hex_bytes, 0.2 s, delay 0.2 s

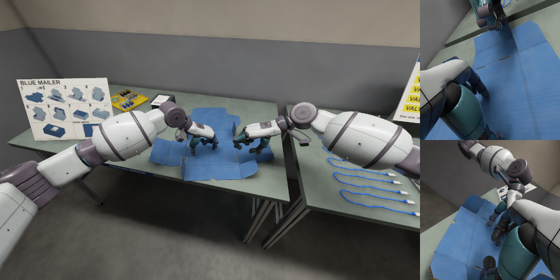R 146 500 453, -32 95 3, -94 -32 9, 19, tips 25 31 133, 25 85 135, 8 54 93. L -26 560 510, 0 100 1, -93 0 -36, 52, tips 21 -8 154, 21 -106 155, 8 -54 92. Base. Camera 583, 0 70 72, 100 0 0

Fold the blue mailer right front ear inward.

87D6C88B76F37E1808D87800800800800800800800800800800800800800800800B337FF8207F77FD7DD8018018027DC800800800
